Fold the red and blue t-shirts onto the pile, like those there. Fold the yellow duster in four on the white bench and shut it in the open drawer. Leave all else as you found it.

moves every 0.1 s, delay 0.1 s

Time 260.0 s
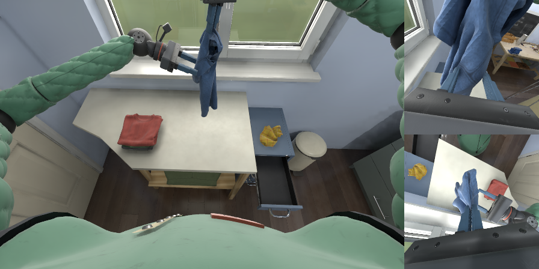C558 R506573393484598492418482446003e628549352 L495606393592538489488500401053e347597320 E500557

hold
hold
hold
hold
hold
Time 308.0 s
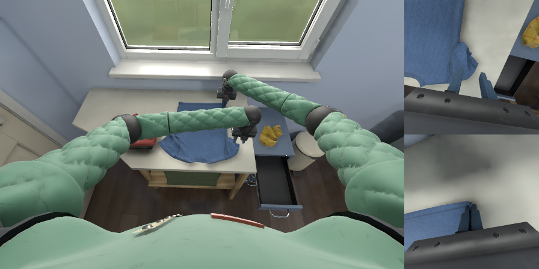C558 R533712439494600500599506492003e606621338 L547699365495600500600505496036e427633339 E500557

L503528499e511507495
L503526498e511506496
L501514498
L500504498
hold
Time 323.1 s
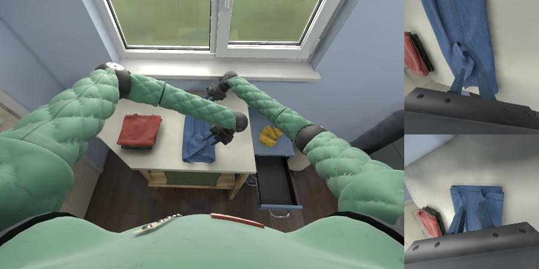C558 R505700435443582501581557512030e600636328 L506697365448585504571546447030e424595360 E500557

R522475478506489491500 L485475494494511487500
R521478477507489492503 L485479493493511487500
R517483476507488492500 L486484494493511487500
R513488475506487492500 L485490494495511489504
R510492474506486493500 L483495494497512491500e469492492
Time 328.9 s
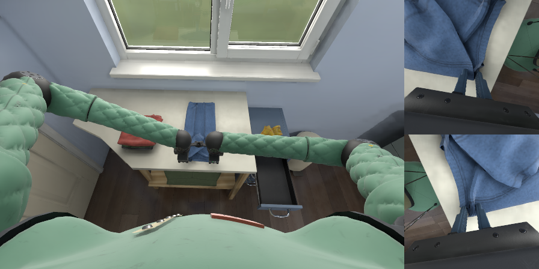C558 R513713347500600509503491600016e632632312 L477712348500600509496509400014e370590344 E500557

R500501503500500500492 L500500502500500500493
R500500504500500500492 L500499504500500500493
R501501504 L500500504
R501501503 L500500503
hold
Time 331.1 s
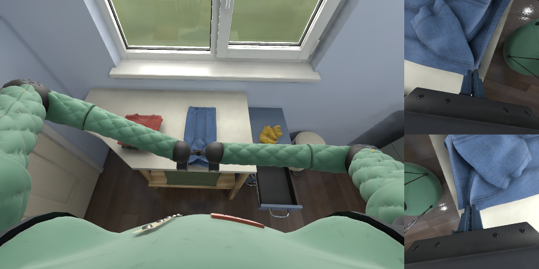C558 R513710340501598521504479598003e634634308 L477709340500598521497521402004e368595341 E500557

hold
hold
R501488503497500500500 L500489504497500500500
R501477509493499500500 L500478510493500500500e498477509
R501472518490499500500 L501472519490500500500e500468513
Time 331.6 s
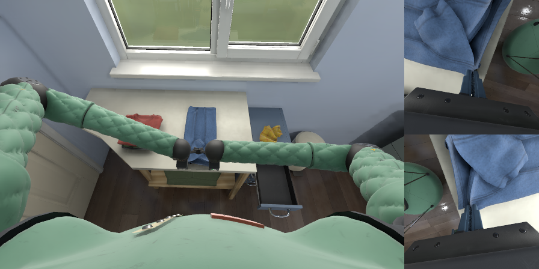C558 R513706341501598518504482598003e635634309 L477706342500598518497518402004e367593342 E500557

R501472526489500500500 L501472527490501500500e502467513
R501475536491500500500 L501475536491501500500
R501479542493500500500 L502479542492500500500
R502485544493500500500 L502485544493499500500
R502490543493500500500 L502490543493500500500
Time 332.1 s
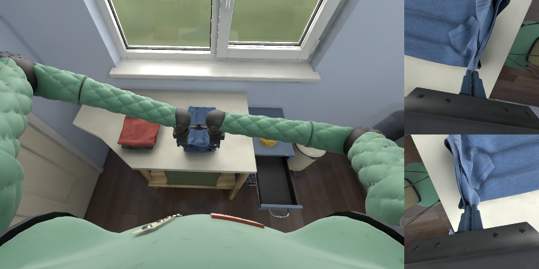C558 R514693362501600499503501600003e632624321 L478693363500600499497499400004e369576348 E500557

R501493544493500501500e484489522 L501493543493500501500e517493512
R501494544493500501500 L501493544493500501500e519496512
R502496545493500500500 L502496544492500500500e521502511
R502498545492500500500 L502498545492500500500e524506511
R502500545493500500500 L501500545493500500500e527511511
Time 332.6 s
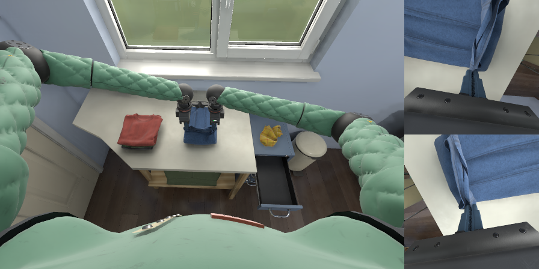C558 R514691384500599486503514599003e625619329 L478691385500599485496485401004e375573352 E500557

R501502544494500500500 L501503544494500500500e529513511
R501503544494500500500 L502504543494500501500
R502506543494500500500 L502505543494500501500
R502510542495500500500 L502510543495500500500
R502514541495500500500 L501515541495500500500e546524509
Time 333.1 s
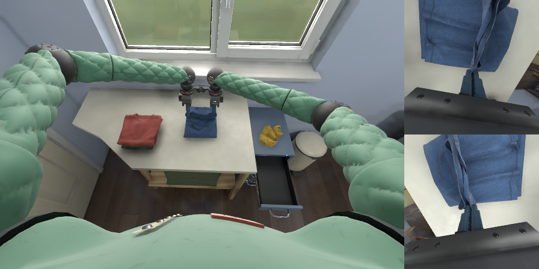C558 R515694409499596472503528596003e610617339 L480694410499596472496472404004e390578357 E500557

R502518536496500500500 L501518536497500500500e548524508
R501518530 L501519530498500501500
R501516522500500499500 L501517522
R501513515500500499500 L501513514
R501507507 L500506507501500500500
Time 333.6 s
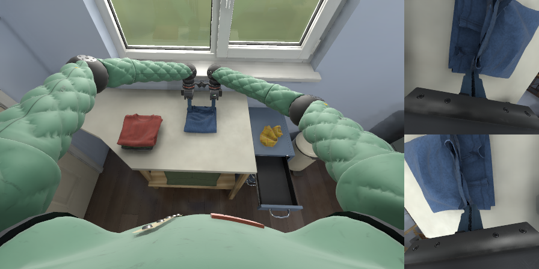C558 R516705426499594466503534594003e592617346 L480705427499594466497466406004e409589359 E500557

L499501501500500500500
hold
hold
hold
R500501506505500500500 L500501505505500500500
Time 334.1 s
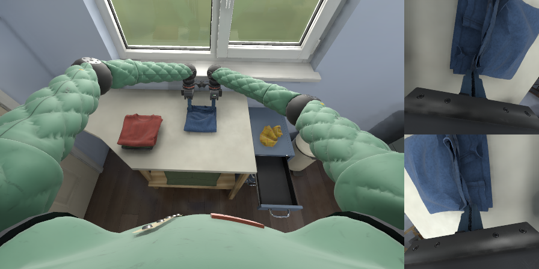C558 R516706427499594467503533594003e589617347 L480706429499594466497466406004e411591359 E500557

R500502512510500500500 L500502511511500500500
R501501513512500500500 L499501513513500500500
R501500511511500500500 L498501512512500500500e507501502
R501500506507500500500 L499500507507500500500
hold
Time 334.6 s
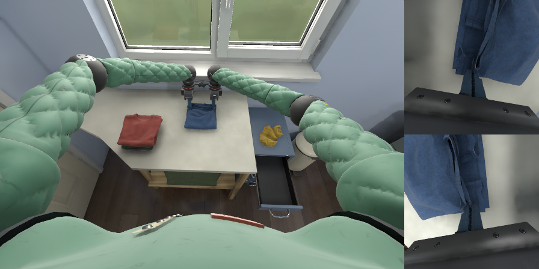C558 R516707433499598483503517598003e592617346 L480708435499599484497484401004e408588359 E500557

hold
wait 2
R500498499
R501498501502500500517 L500498500502500500517
R502497505505501500500 L500497505505500500500
R502495509509501499530 L499495510509500500526
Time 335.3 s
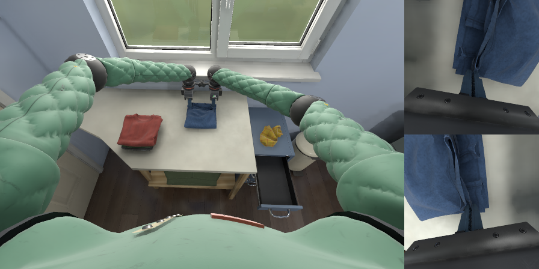C558 R516707434499599485503515599003e593617346 L480707435500599485497485401008e408587359 E500557

R501491515515500499500 L500491515514500500500
R501484516517500499507e507493502 L500484515517500500507
R500472507516500499500 L500471507517500499500
R499465496514500500504 L500464496514500499504e483476501
R499469485510500500500 L499469485510500500500
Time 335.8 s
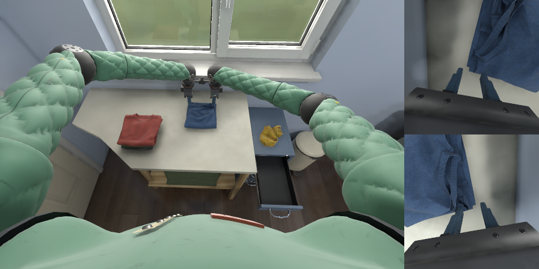C558 R517700440501599510504490599040e601613344 L480700441500599511497511401041e400579359 E500557

R499479477506500500500 L499480477506500500500
R499491470 L498491470
R499499464500500500504 L496498464499500500503e489500496
R498501456 L495501455e487500495
R498501450499500500500 L495501450e484501493
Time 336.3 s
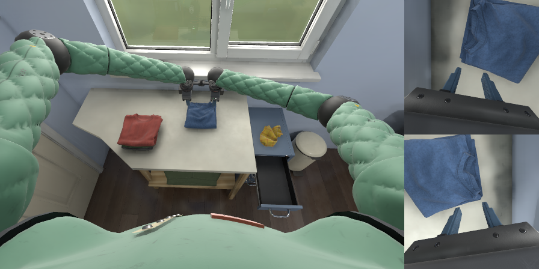C558 R516691428501598521504479598048e615612340 L479691429500598521497521402048e388569358 E500557

R497500448 L495500448e483502492
R498501451499500500500 L495501451499500500500e486503493
R498502458 L495501459
R499501471 L497501471499500500503
R500501486 L498501486
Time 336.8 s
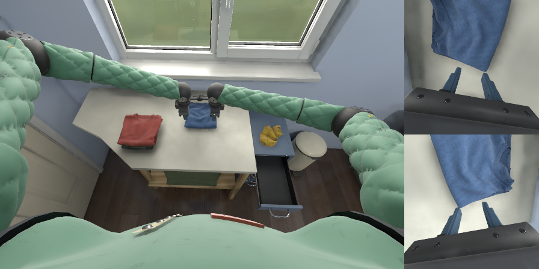C558 R515692402501598520504480598048e625616332 L476692404500598520497520402048e377568354 E500557

R501500497499500500500
R500499500
hold
L500498498
hold
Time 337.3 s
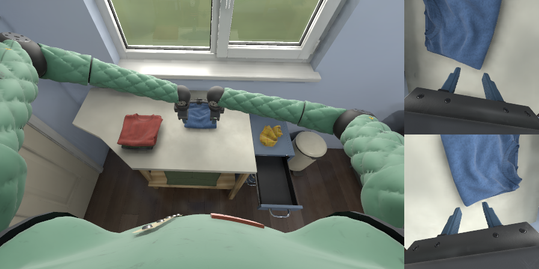C558 R515693399501598519504481598048e626617330 L476693400500598519497519402051e376569353 E500557

hold
hold
hold
R501515499e493504502 L501515498
R501531498500499500500 L502531498
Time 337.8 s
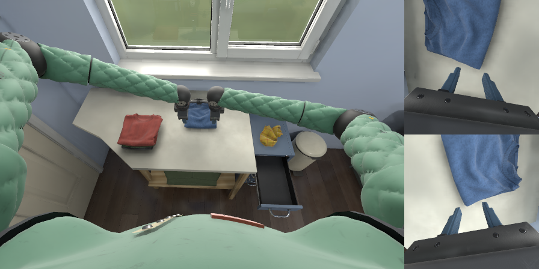C558 R515693399501598519504481598048e625617331 L476693400501598520497520402051e377570353 E500557

R501537498 L502538497
R501532499 L501532498e514523501
R500520497 L501520497e512514502
R500505498 L500505498
L499498498500500500500
